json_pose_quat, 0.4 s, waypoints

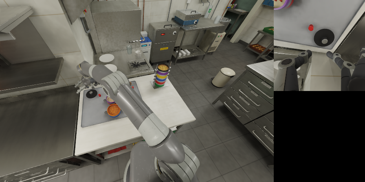R 672 569 983, 28 24 -93, -48 87 8, 48, tips 0 -37 176, 30 124 157, 0 34 178, -30 125 157. Base. Camera 16 156 1689, 64 -1 -77, -1 -100 0
{"arm": {"position": [0.672, 0.569, 0.983], "rotation": [0.168, -0.236, 0.953, 0.082], "gripper": 0.048, "thumb": [0.000, -0.037, 0.176], "index": [0.030, 0.124, 0.157], "middle": [0.000, 0.034, 0.178], "ring": [-0.030, 0.125, 0.157]}, "base": [0.000, 0.000, 0.000]}

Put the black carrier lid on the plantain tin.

{"arm": {"position": [0.667, 0.604, 0.943], "rotation": [0.179, -0.289, 0.937, 0.085], "gripper": 0.047, "index": [0.030, 0.125, 0.157], "ring": [-0.030, 0.124, 0.156]}}
